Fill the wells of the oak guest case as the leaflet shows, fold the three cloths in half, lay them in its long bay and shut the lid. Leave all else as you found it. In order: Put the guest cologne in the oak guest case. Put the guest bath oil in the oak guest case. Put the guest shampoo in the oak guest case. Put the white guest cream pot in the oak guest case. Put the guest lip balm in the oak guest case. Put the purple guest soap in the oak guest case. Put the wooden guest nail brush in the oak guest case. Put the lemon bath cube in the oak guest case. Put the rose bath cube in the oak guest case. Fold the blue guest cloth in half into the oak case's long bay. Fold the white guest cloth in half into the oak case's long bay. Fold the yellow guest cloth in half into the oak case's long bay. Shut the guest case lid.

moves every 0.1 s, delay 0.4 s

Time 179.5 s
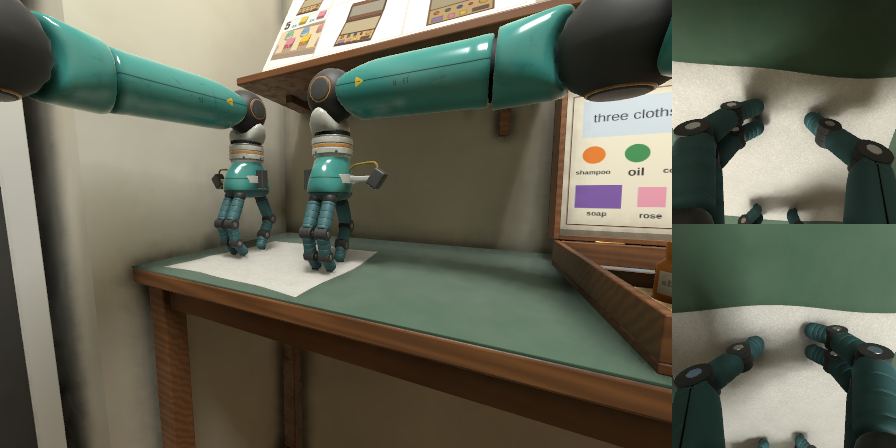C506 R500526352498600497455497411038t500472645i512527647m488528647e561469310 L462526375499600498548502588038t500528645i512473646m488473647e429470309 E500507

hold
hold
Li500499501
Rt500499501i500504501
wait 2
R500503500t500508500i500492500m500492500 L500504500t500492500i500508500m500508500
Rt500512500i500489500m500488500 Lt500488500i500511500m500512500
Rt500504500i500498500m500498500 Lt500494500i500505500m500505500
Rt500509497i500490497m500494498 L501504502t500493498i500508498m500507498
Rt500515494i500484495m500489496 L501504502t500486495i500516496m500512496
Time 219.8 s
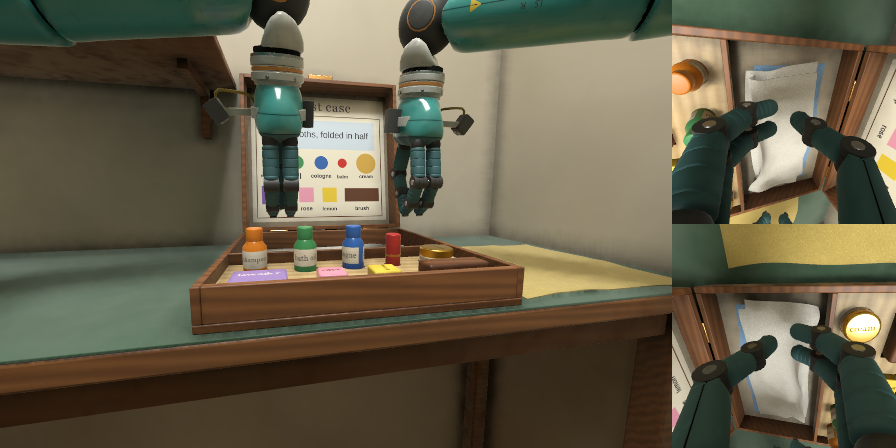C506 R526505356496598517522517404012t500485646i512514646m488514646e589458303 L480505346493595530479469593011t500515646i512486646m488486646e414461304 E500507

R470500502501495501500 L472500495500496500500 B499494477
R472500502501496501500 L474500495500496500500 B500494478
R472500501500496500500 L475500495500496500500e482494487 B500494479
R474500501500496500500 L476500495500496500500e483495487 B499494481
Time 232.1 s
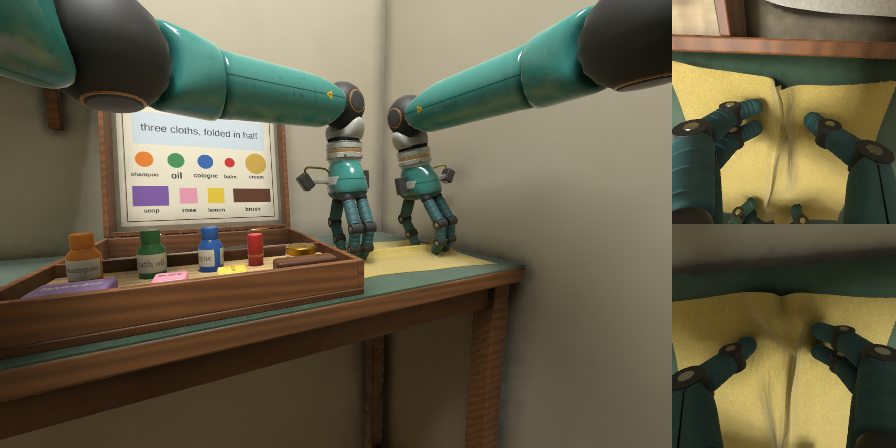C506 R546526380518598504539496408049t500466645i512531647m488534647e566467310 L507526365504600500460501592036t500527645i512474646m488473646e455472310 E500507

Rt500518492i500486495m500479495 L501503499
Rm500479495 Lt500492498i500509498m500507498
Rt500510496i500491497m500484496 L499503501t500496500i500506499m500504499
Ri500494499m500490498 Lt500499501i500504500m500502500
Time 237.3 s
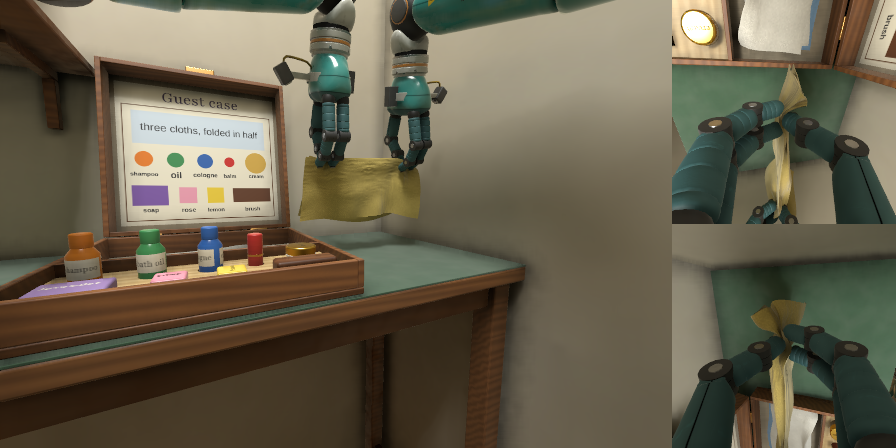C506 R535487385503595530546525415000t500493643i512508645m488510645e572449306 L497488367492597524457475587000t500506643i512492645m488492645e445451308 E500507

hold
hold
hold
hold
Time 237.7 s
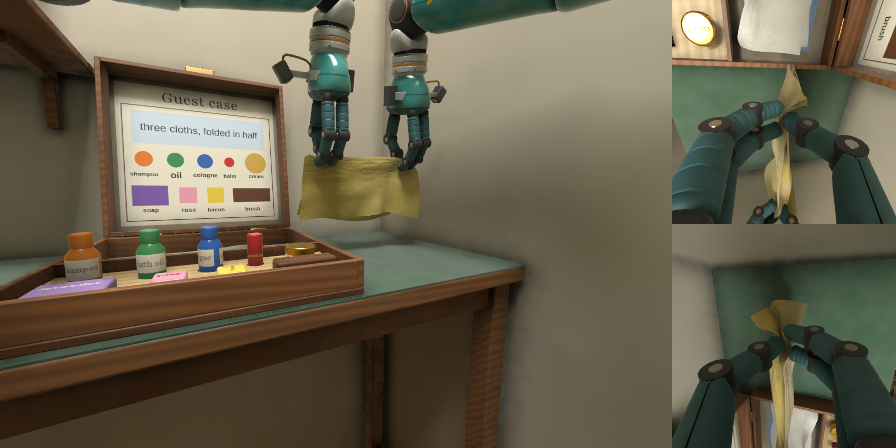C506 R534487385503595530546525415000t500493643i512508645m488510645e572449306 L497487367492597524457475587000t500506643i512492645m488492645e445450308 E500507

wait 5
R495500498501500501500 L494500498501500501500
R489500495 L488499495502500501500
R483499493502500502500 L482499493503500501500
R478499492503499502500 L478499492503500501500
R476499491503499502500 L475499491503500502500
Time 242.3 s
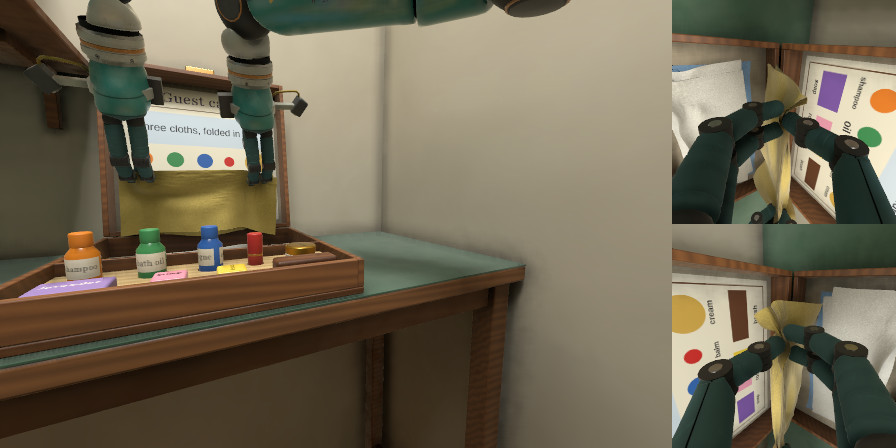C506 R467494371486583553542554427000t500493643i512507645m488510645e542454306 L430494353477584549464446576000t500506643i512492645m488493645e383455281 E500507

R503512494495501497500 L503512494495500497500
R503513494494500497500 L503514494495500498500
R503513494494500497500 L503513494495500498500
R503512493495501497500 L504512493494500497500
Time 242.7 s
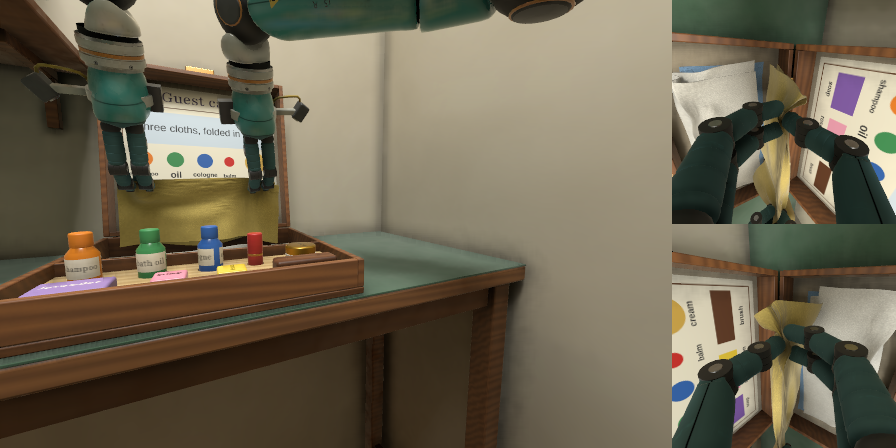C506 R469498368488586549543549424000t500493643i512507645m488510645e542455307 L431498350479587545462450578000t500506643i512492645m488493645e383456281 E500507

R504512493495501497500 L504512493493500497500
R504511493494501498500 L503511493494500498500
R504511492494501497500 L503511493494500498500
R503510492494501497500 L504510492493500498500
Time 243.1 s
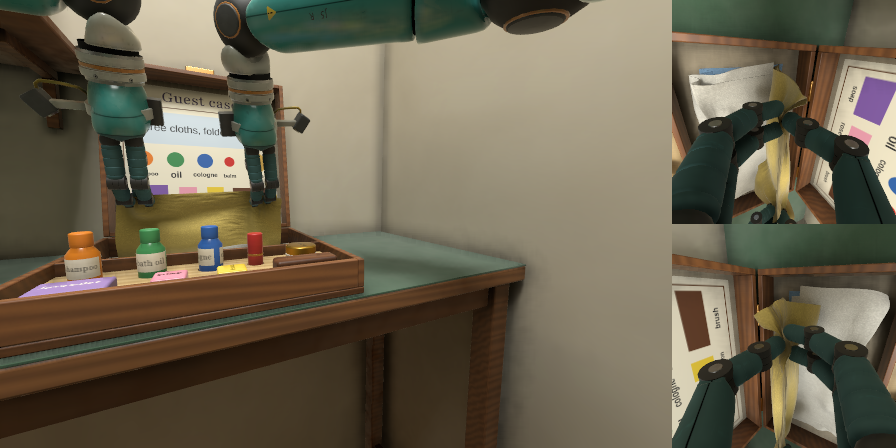C506 R470504365492590542544541420000t500493643i512507645m488510645e541457307 L432504347482591538461458582000t500506643i512492645m488493645e382458281 E500507

R504510493494501497500 L504510492493500498500
R504510493493501497500 L504510493494500497500
R503510492493501497500 L504510493494500497500
R503508493494501497500 L503508493494500498500
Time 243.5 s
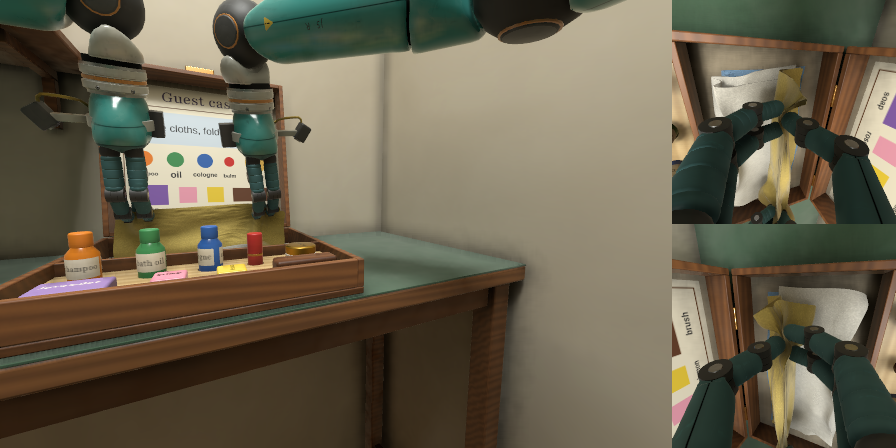C506 R472508362496593535544534417000t500493643i512507645m488510645e540459307 L434509344485594530459466585000t500506643i512492645m488493645e383459282 E500507

R504508493495501497500 L504508493494500498500e503498502
R504507494495501497500 L503508494494500498500e502499502
R503506495495501498500 L503506495495500498500
R502506495496500498500 L502505495495500498500
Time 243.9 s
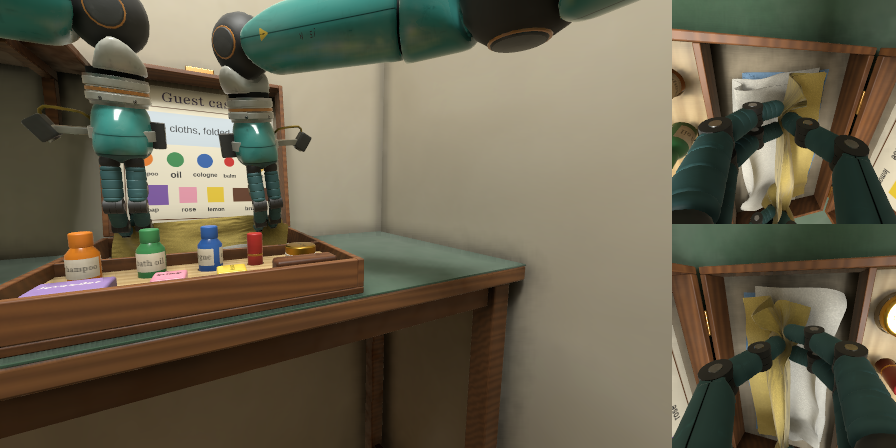C506 R473513358501597525544522413000t500493643i512507645m488510645e537461306 L436513340489597520458477588000t500506643i512492645m488493645e383461283 E500507

R502504496497500498500 L502504496496500499500
R502503497497501499500 L501503497497500499500
R501502499 L501502499
L500501500
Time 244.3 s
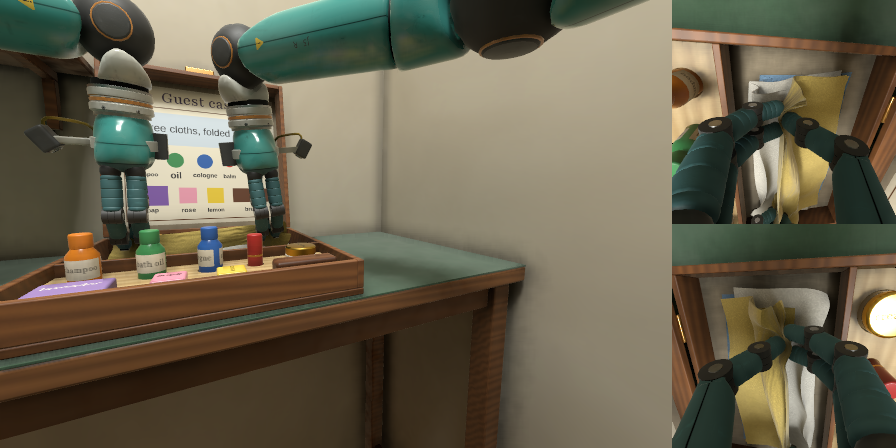C506 R475516356504598518544515411000t500493643i512507645m488510645e536462306 L437516338491599512458485589000t500506643i512492645m488493645e384461284 E500507

hold
hold
hold
Lm500510496
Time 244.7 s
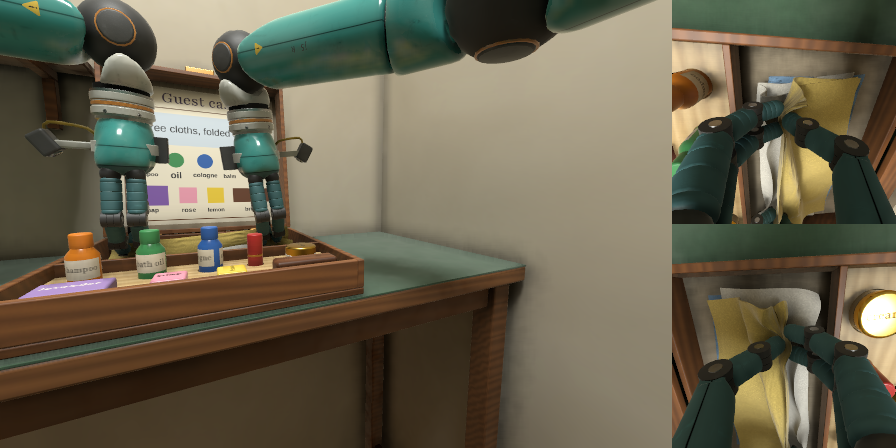C506 R475518354506599514544510411000t500493643i512508645m488510645e535463306 L438518336493599508457490590000t500506643i512492645m488493645e384462284 E500507

Rt500500499i500500499m500501500 Lt500493496i500506497m500505497
Rt500492501i500507501m500506501 Lt500505500i500496500m500495500
Rt500487502i500512501m500509501 Lt500514503i500489502m500488502
Rt500488502m500508501 Lt500515503i500488502m500487502
Lm500491502
hold
Lt500501500
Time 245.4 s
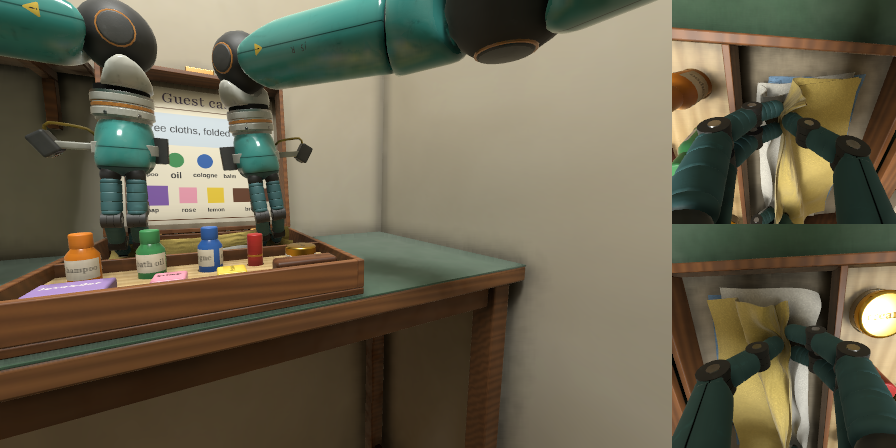C506 R475518354506599515544510411006t500489644i512510646m488513646e535463306 L438518336493599508457489590000t500508643i512491645m488491644e384462284 E500507

Ri500501500
R499500501 L500500501
hold
L499500501
R500499501 L499499501
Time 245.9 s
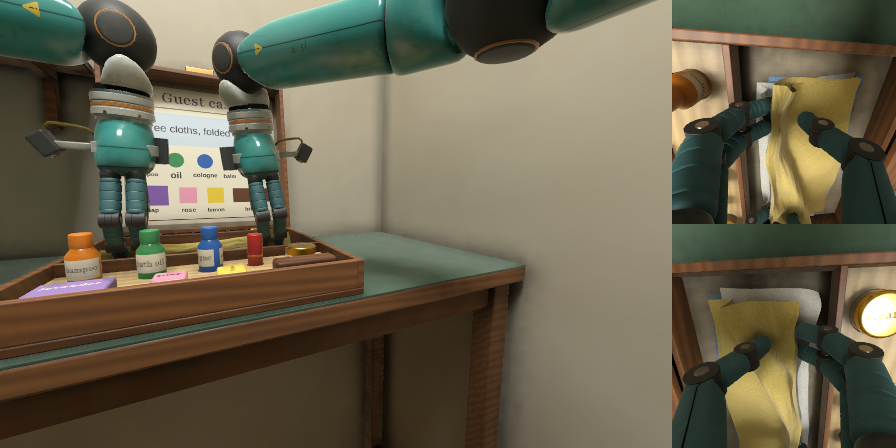C506 R475518354506599515544511411023t500479645i512519646m488520646e535463306 L438518336493599508457489590024t500521646i512480647m488480647e384462284 E500507

R500493500501499501500 L500493500503500501500
R500487500501499502500 L500487499506500501500
R502485502501499503500 L500485500508500502500
R503486504501499504500 L499486501508500503500
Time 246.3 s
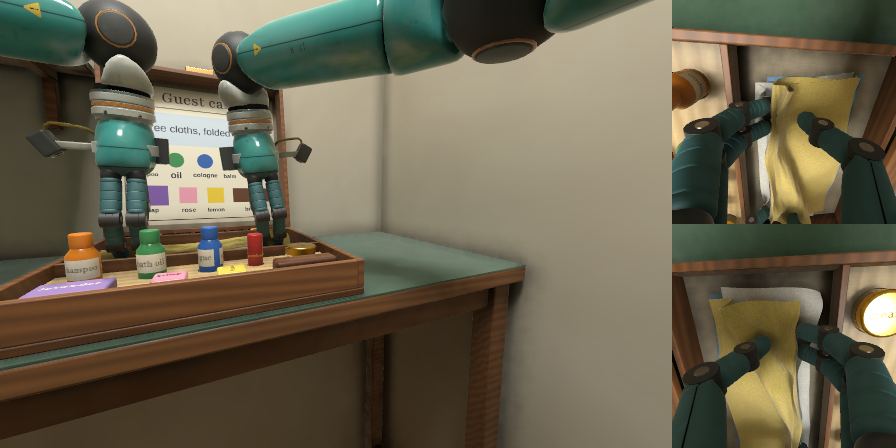C506 R475518355506599514544510411023t500479645i512520646m488520646e534463305 L437518337493599508457489590024t500521646i512480647m488480647e384462284 E500507

R504487505502500504500 L498487502508500503500
R504487505502500504500 L498487501508500503500
R504487505501500504500 L498487501508500503500
R504488504501500504500 L498488501507500503500
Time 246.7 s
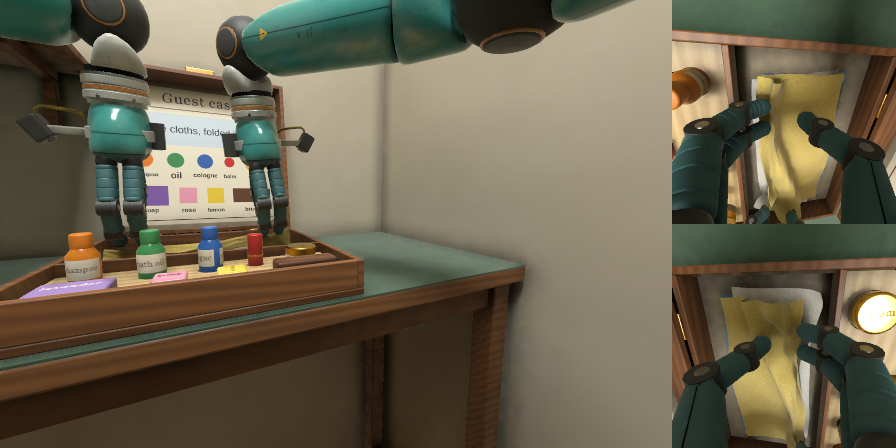C506 R476512355502599516545513411023t500479645i512520646m488520646e536461306 L437513337490598517458480588024t500521646i512480647m488480647e383460283 E500507

R502493503 L499493501504500502500
hold
hold
hold
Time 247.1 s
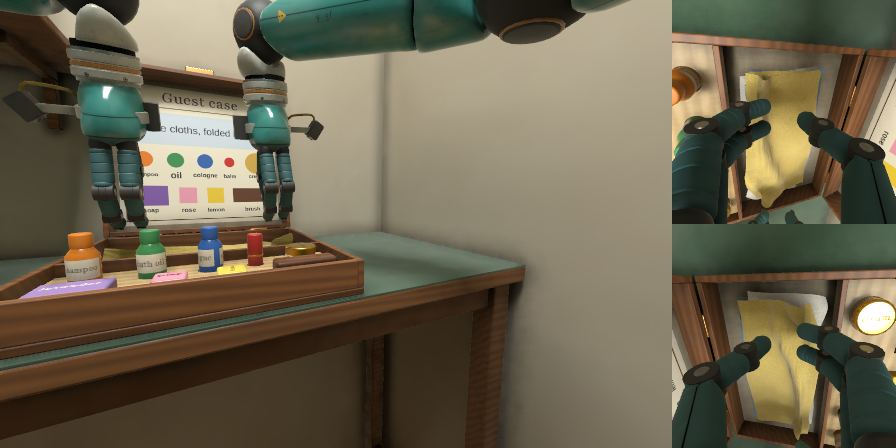C506 R477507358496598518543518412023t500479645i512520646m488520646e541458307 L436507338486595529459468585024t500521646i512480647m488480647e382458281 E500507

R500501502t500504500i500496500m500497500 L499501502t500496500i500505500m500505500
R499502504499500501500i500495500m500496500 L498502505501500501500t500495500
R498503507t500504500m500496500 L496503508t500495500i500506500m500505500
R498504508499500501500t500501500i500499500m500499500 L495504510501500501500t500497499i500503499m500503499
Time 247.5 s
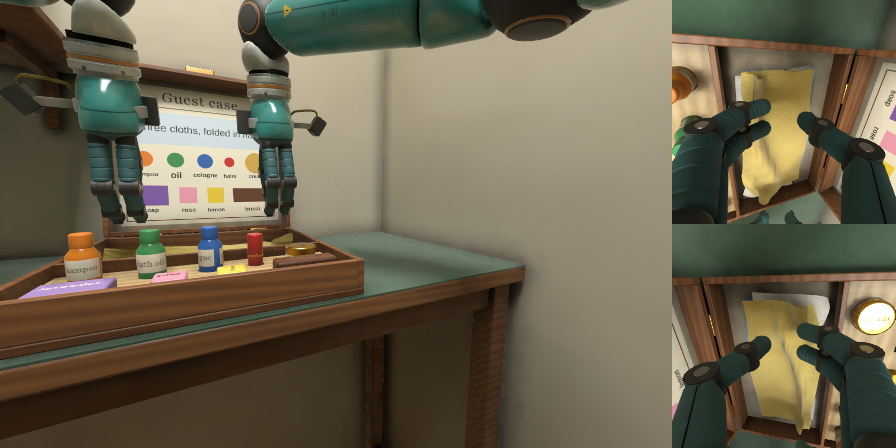C506 R477506358495598519543519412023t500479645i512520646m488520646e542458307 L436506338485594531459466585024t500521646i512480647m488480647e382457280 E500507

R497505509498500501500t500505498i500496499m500496499 L495506510501500501500t500492497i500507498m500507498
R498506509498500501500t500502500i500498500m500498500 L495508510500500501500t500499500i500501500m500501500
R498507508499500501500t500504499i500496499m500497499 L496510509499500501500
R499508507t500509497i500493498m500493498 L497512506
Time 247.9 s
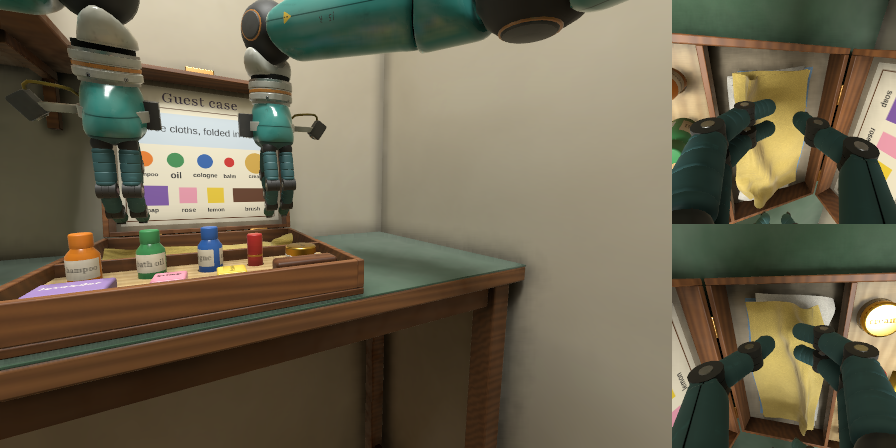C506 R477507360494598518543519412016t500483645i512516646m488516646e541458307 L435507341484593532460464584015t500516645i512485647m488485647e382458281 E500507

R499510506499500500500t500501500i500499500m500499500 L497513504498500500500
R499512505t500497502i500502501m500502501 L498513503497500500500
R499513503499500499500 L501512500495500499500
R501513500499500499500m500502501 L503510496494500499500
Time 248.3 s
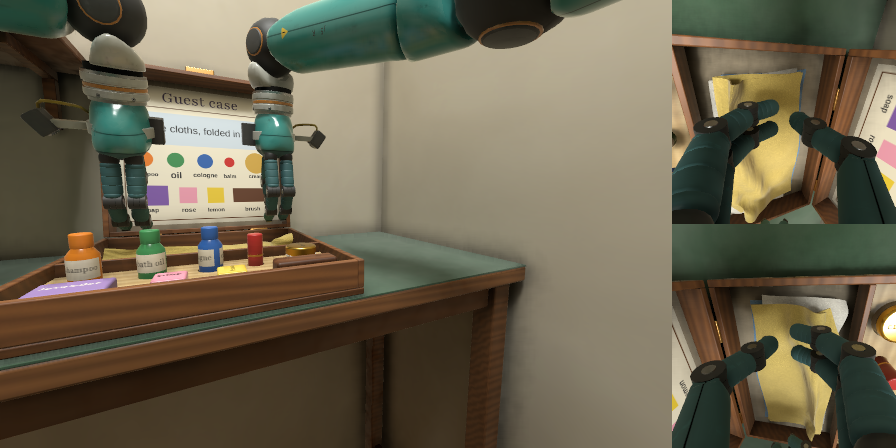C506 R476509364493599515543517411009t500487644i512513646m488514646e536460306 L433510345483593531460464585010t500514645i512487646m488487646e383460282 E500507

R503511495498500499500 L503506493494499498500
R504508491498500499500t500499500 L503503492494499497500
R505504489498500499500 L504501491494500497500
R507502488498500499500 L505500491494500498500
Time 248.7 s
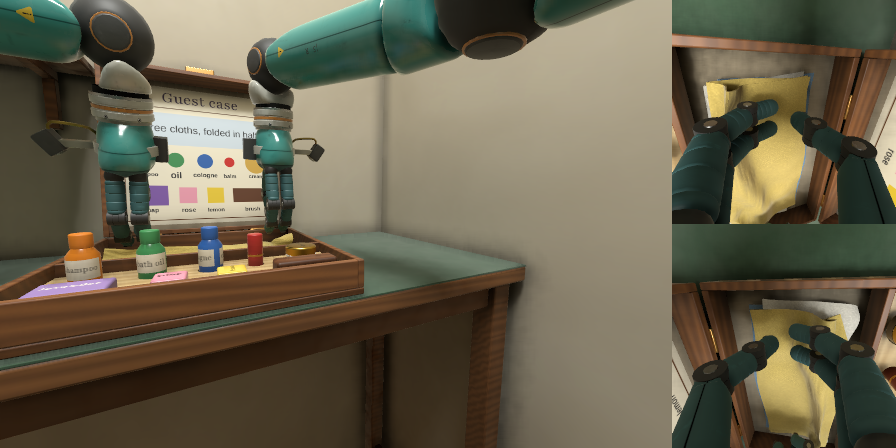C506 R476515365494599514543515411010t500486645i512513646m488514646e532462305 L433516345483595526460470586011t500515645i512487647m488486647e384462283 E500507

R507502488497500499500 L505500491494500498500
R506502489497500499500 L505501491494500497500
R505501490497500498500 L504501491495500497500e500497500
R504501491497500498500 L504501492496500498500
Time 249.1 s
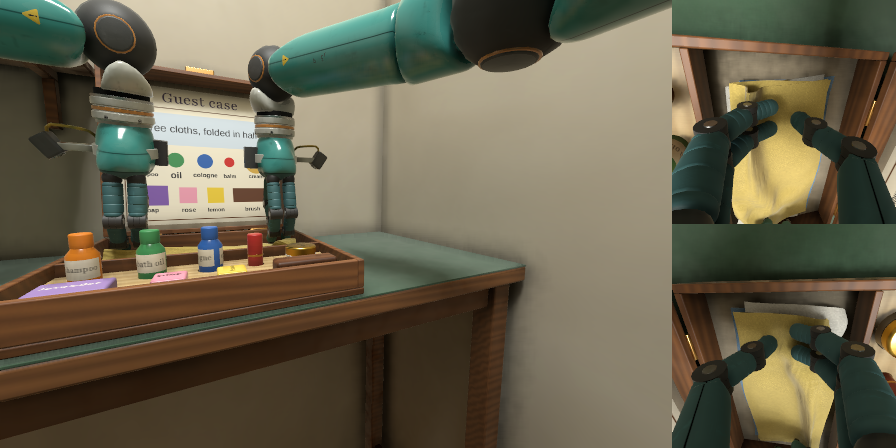C506 R478518361495599511543512411012t500485646i512513646m488514646e538464307 L435517341487598516458480589011t500515645i512487647m488486647e384463284 E500507

R503501493 L503500494497500498500
R503502494498500500500 L502501495497500499500
L501500497
R500499499
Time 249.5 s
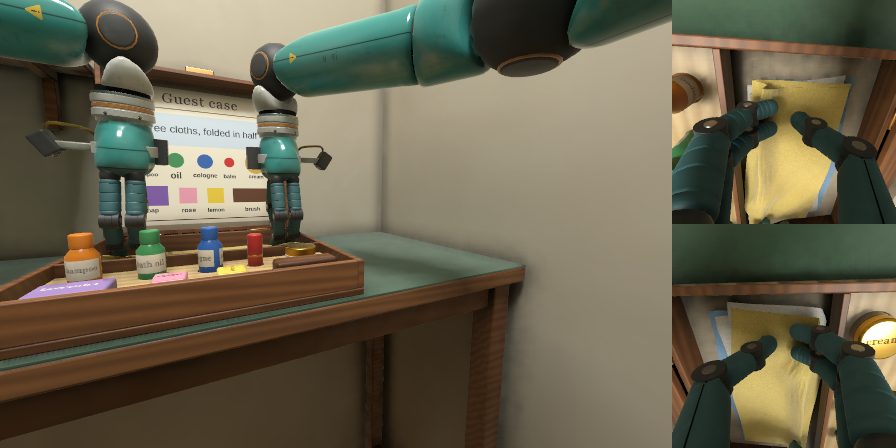C506 R480518357497600507543508410012t500485646i512513646m488514646e541465307 L437518337490599509458487590011t500515645i512487647m488486647e384463284 E500507

R499493500502500500500 L500493501503500500500
R499487501503500501500 L499486502507500501500
R500483501504500502500 L499484501509500502500
R500484500505500503500 L500485500509500502500
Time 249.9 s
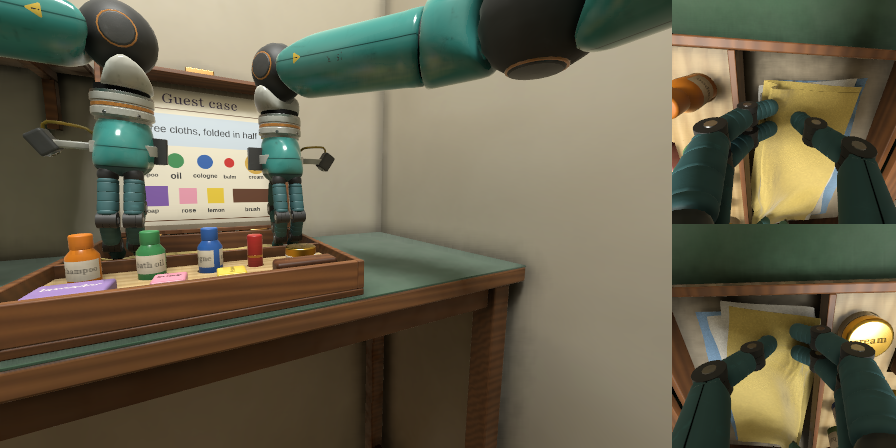C506 R481519355497600505543506410012t500485646i512513646m488514646e543465308 L437518335491599506457491590011t500515645i512487647m488486647e384462284 E500507

R500485501505500503500 L501486500509500503500
R500485501505500502500 L502486500508500503500
R500484500505500502500 L501486501508500502500
R500486500504500502500 L501487501508500502500
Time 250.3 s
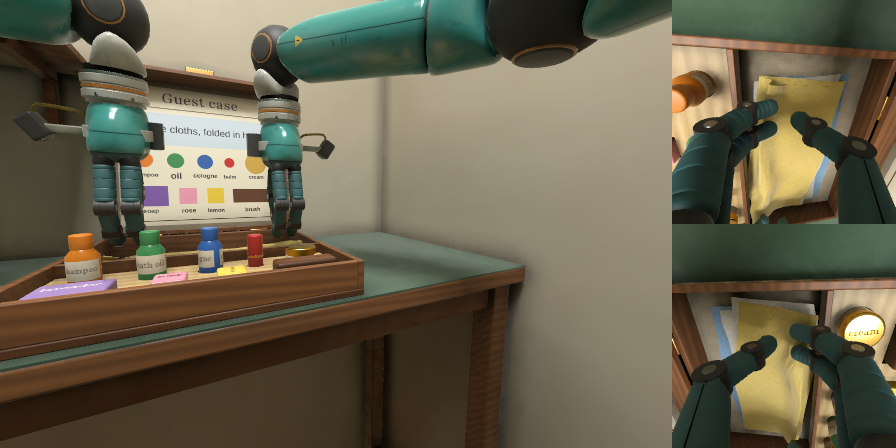C506 R481513355495599510543511410012t500485646i512513646m488514646e544463308 L437513336490598516458481589011t500515645i512487647m488486647e383460283 E500507

R500491500503500502500 L501492500
hold
L500500500500500500500
hold
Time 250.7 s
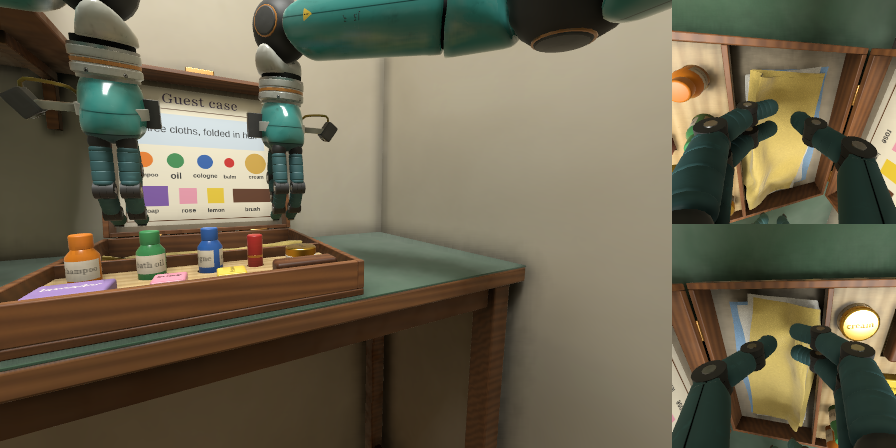C506 R481507355492598517543519412012t500485646i512513646m488514646e549459308 L437506337486595528459469585011t500515645i512487647m488486647e382458281 E500507

R501500500t500496500i500505500m500504500 L500500501t500504500i500495500m500496500
R507499502499500499500t500488500i500513500m500513500 L503499503501500501500t500509500i500490500m500491500
R515498505498500499500t500487500i500514500m500514500 L506497506503501501500i500491500
R523498508497500499500 L508495509504501502500m500494500
R528498508496500498500 L509494510504501502500
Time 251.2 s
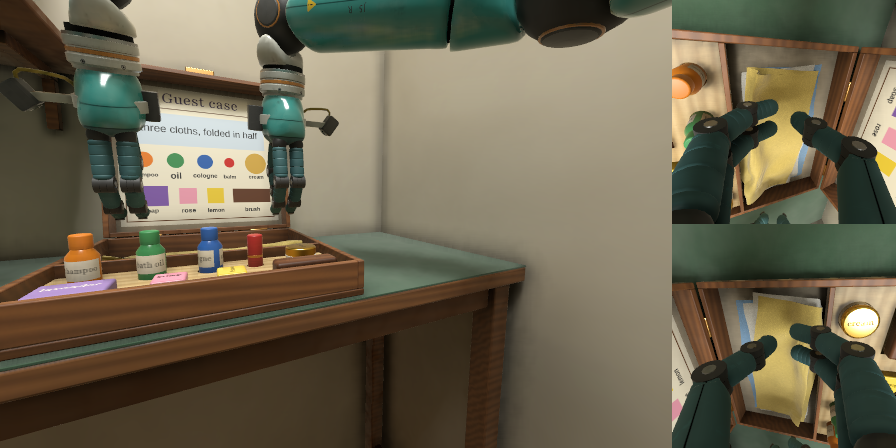C506 R481505355491598519542521412012t500485646i512513646m488514646e551458308 L438505337485594531459466585012t500515645i512486647m488486647e382457281 E500507

R532498508495500498500 L511493511505501502500
R536499508495500497500 L511493512506501503500
R537500507494500497500 L512493512505502503500
R535502505494500497500 L511493511505502502500
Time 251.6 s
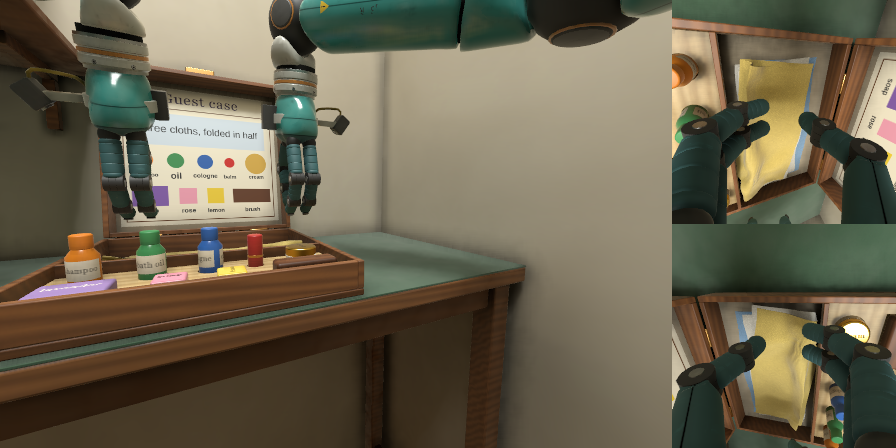C506 R487504357492598517543518411036t500473646i512526647m488526647e554458309 L440504339484593534460462584028t500523645i512478647m488478647e384457283 E500507

R530503503494500497500 L509494510505501502500
R526503502495500497500 L508495509504501502500
R521503501496500498500 L507496508503501502500e507495505
R516503500497500498500 L506497506503501502500e506496504
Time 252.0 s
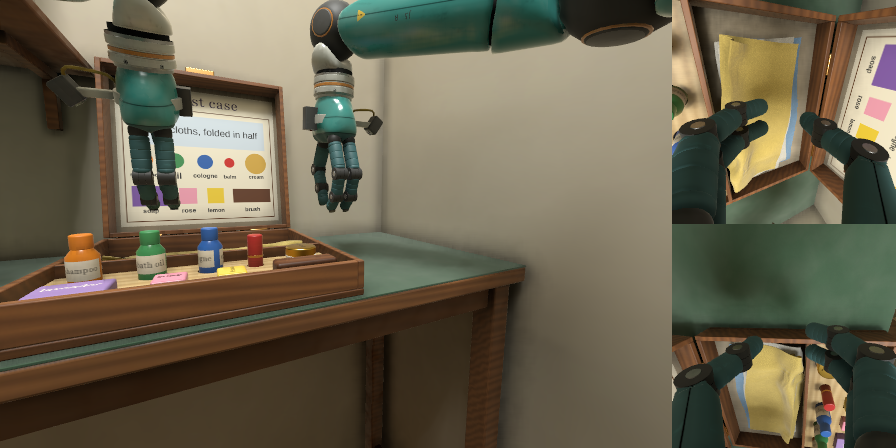C506 R502504360496600509543510410040t500471646i512528647m488528647e561458309 L445501344482589542464454581030t500524645i512477647m488477647e389457288 E500507

R510502500 L504497504
hold
R499500500499500500500
R499500500
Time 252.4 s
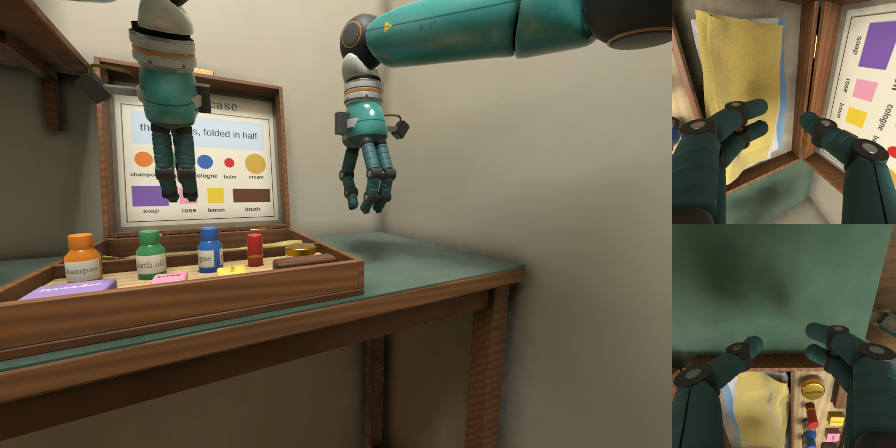C506 R513505361499600502544502410040t500471646i512528647m488528647e566459309 L448498348480586547467449579030t500524645i512477647m488477647e392456290 E500507

hold
R500499500
R500495500501500500500e500494499 L500496500e499502500
R500488500e500487498 L500488499501500500500e500501501
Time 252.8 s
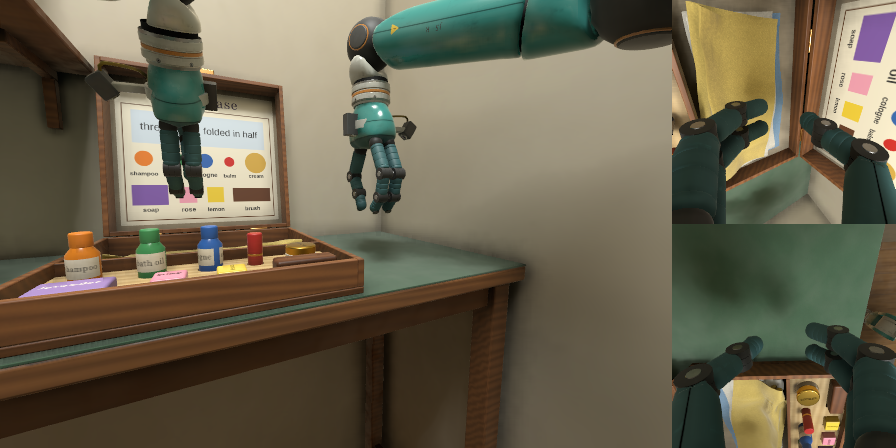C506 R516505361500600499544499410040t500471646i512528647m488528647e567459309 L449497350479585549468447578030t500524645i512477647m488477647e393456291 E500507

R500481500e498482497 L500481499e500496501
R500476500e496480496 L500477499e503493500
R499471500501500500500e495474495 L500472501e502485499
R500475499e496474495 L500475500501500500500e502482497
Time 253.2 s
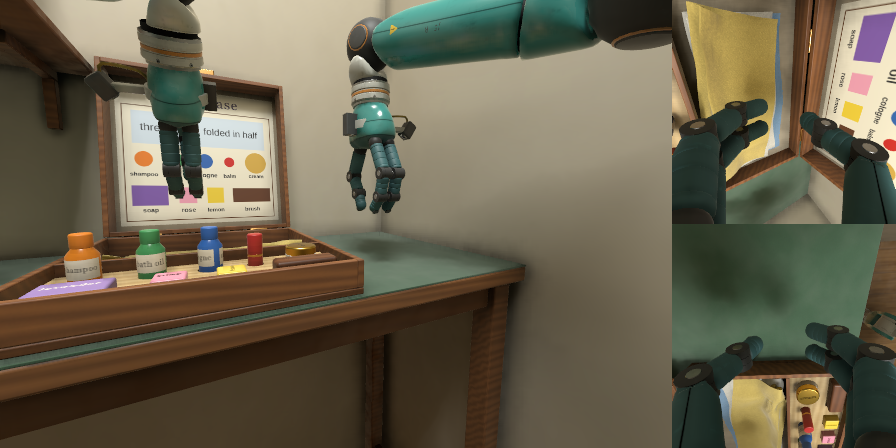C506 R516505361500600500544500410040t500471646i512528647m488528647e567457308 L449497349479585549467447578030t500524645i512477647m488477647e393457291 E500507

R500476500e496475494 L500476500e502482496
R500476500e495475494 L500477500e503482496
R500478500500500500500e495476494 L500478499e503482495
R500478500501500500500e494476493 L500478499e502480495
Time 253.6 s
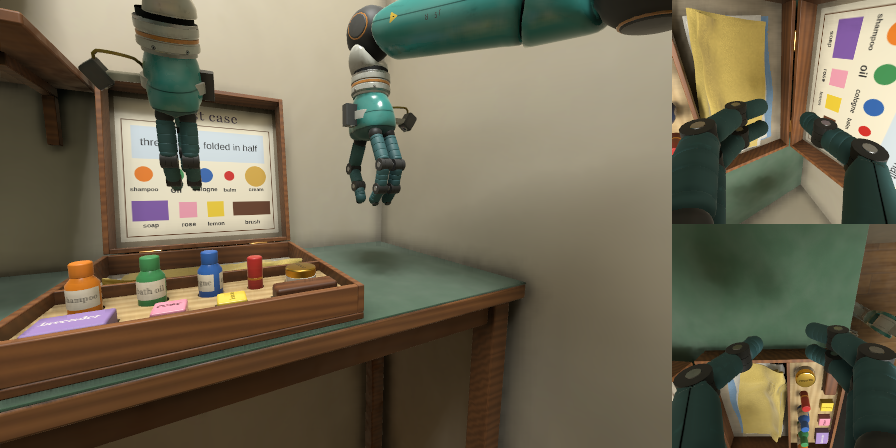C506 R516502360500600501544501410040t500471646i512528647m488528647e566457306 L449494348479584550468446578030t500524645i512477647m488477647e394461290 E500507

R499479499e493477492 L500479500e502480494
R500480500e491476491 L500480500e503480493
R500481500e488477490 L500481500e503480492
R500482500e485478488 L500482500e504481491
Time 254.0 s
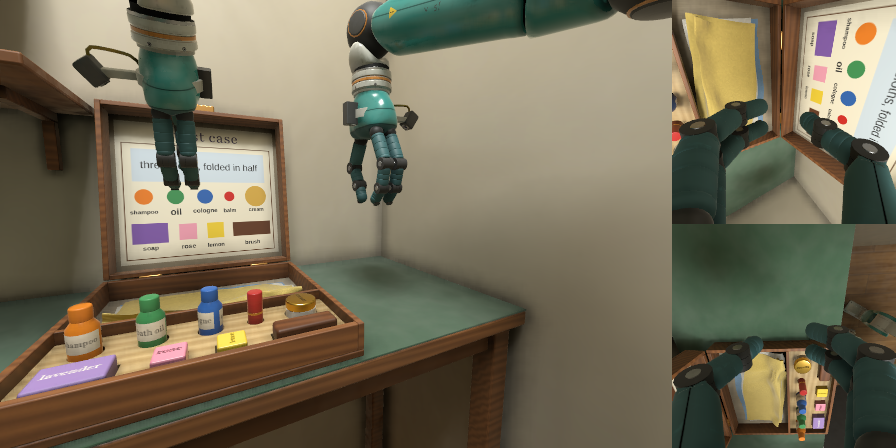C506 R516502359500600501543501410040t500471646i512528647m488528647e563456302 L449494347479584550468445577030t500524645i512477647m488477647e395463288 E500507

R500485500499500500500e479480486 L500485500e504483490
Re471484484 L500493501499500500500e505486489
R500503501498500500500 L500503502498500500500e504495493
R500506501 L500506501e502502498
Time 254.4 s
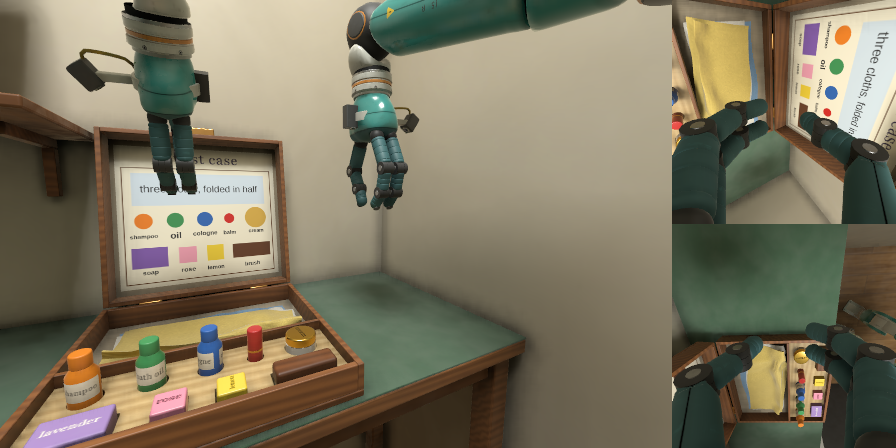C506 R516504357500600502543501410040t500471646i512528647m488528647e559457297 L449496345479584550468445577030t500524645i512477647m488477647e396465283 E500507

hold
hold
hold
L500497499
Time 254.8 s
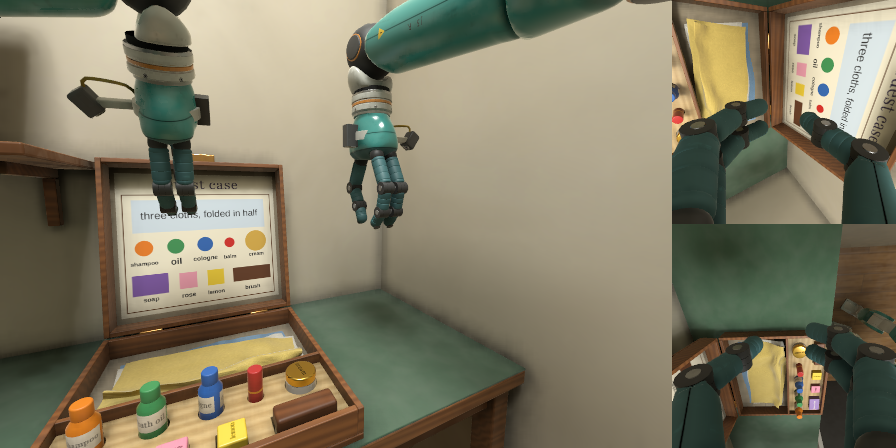C506 R516511356500600500544500410040t500471646i512528647m488528647e548461289 L449503345479584550467446578030t500524645i512477647m488477647e399470278 E500507

L500493502501500500500
L500487505502500500500
L500481508503500501500
L499477510504500502500
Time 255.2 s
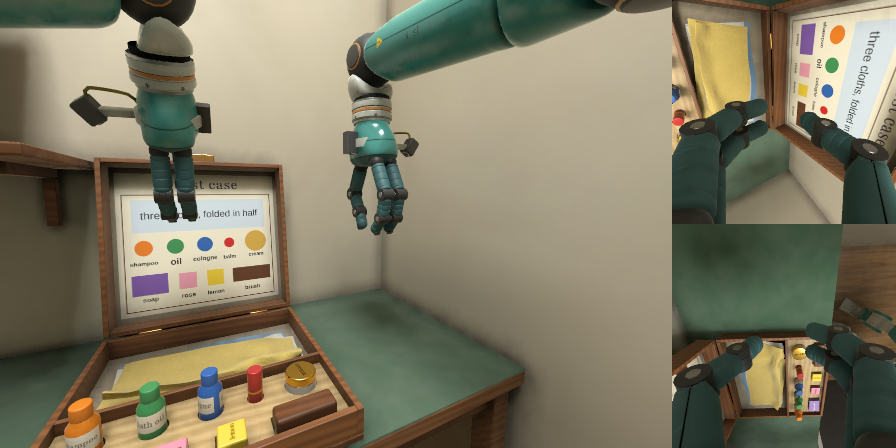C506 R516513356500600499543499410040t500471646i512528647m488528647e548462290 L449505345479585549468447578030t500524645i512477647m488477647e399471279 E500507

L498474513505500502500
L497473516506500502500
L496474519506500502500
L495476520506500502500
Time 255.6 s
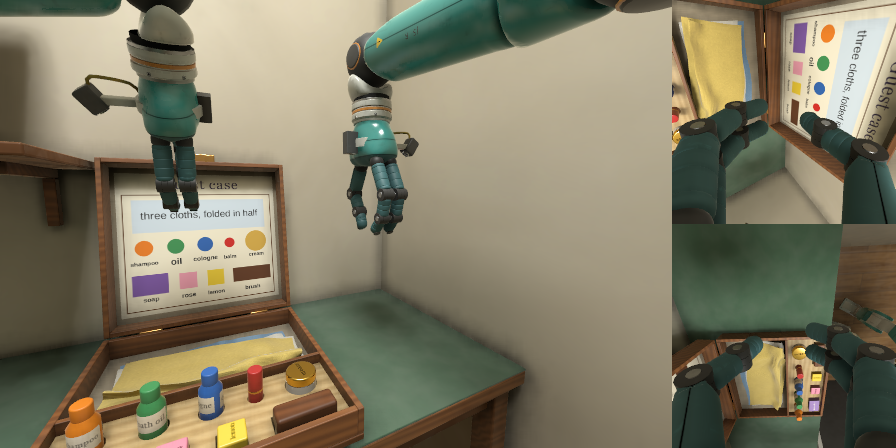C506 R516513356500600499543499410040t500471646i512528647m488528647e548462290 L449500347479583551468445577030t500524645i512477647m488477647e400469279 E500507

L494478522506500502500
L493480524506500502500
L492483524505500502500
L491486523505500502500
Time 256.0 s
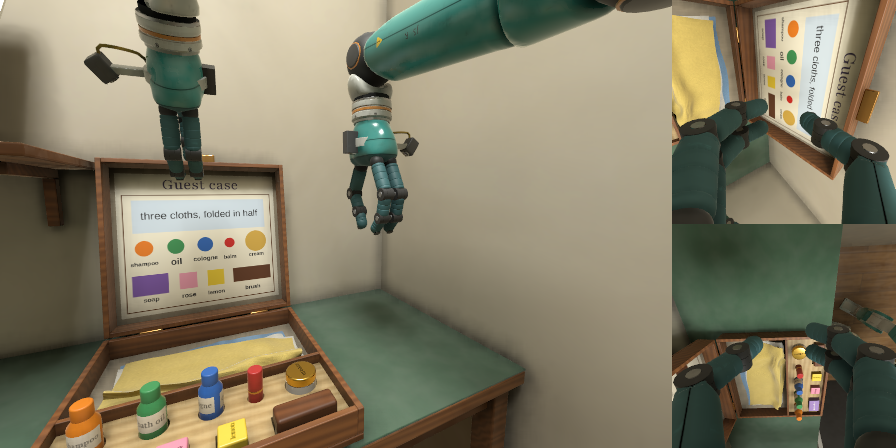C506 R516513356500600499543499410040t500471646i512528647m488528647e548462290 L448489354476578557470438572030t500524645i512477647m488477647e402465280 E500507

L492489521504500502500
L493491518504500501500
L494493516503500501500
L495496512502500501500
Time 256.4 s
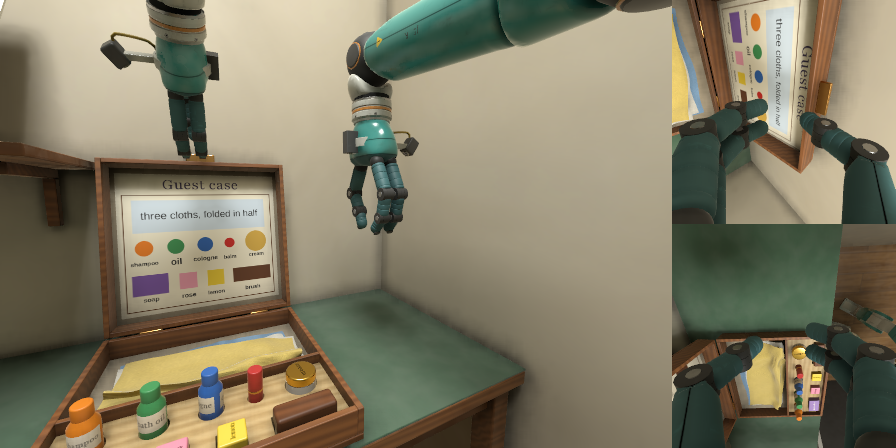C506 R516513356500600499543499410040t500471646i512528647m488528647e548462290 L445481364474573563472432567030t500524645i512477647m488477647e406461282 E500507

L498498507
L499499502
hold
hold
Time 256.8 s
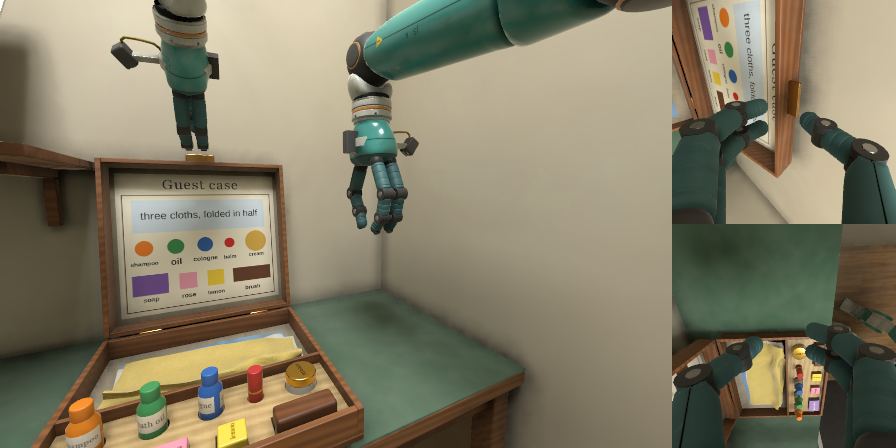C506 R516513356500600499543499410040t500471646i512528647m488528647e548462290 L442477373472569567473428564030t500524645i512477647m488477647e408460283 E500507

L499501502499500500500t500505500i500496500m500496500
L499504505498500499500t500507500i500493500m500493500
L498506507496500498500
L497507508495500497500
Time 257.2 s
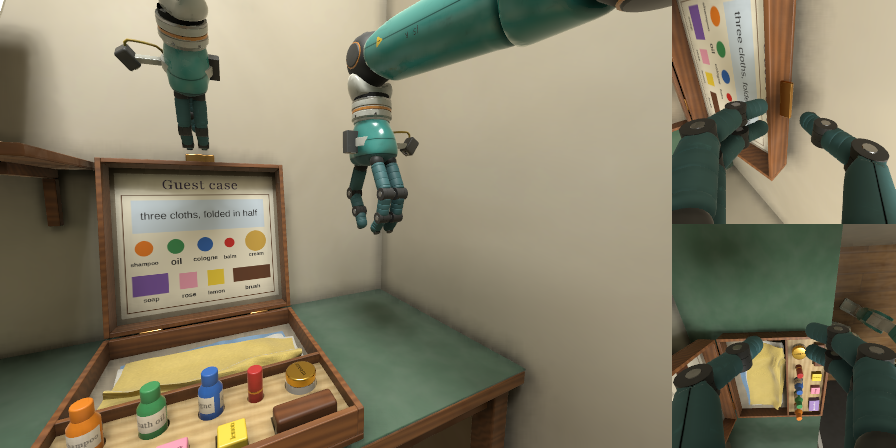C506 R516513356500600499543499410040t500471646i512528647m488528647e548462290 L441476375472568567473427563030t500524645i512477647m488477647e409460283 E500507

L497507509494500497500
L496508509494500497500
L496507509493500497500
L497507507494500498500
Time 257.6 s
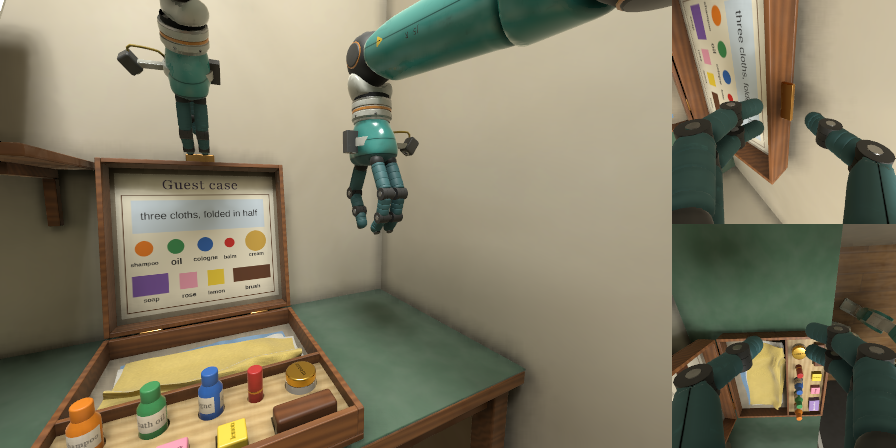C506 R516513356500600499543499410040t500471646i512528647m488528647e548462290 L440478376473571565472430565041t500529645i512472647m488472647e411460284 E500507

L498506506495500498500
L498505505495500498500
L499503503496500498500
L499503502497500499500
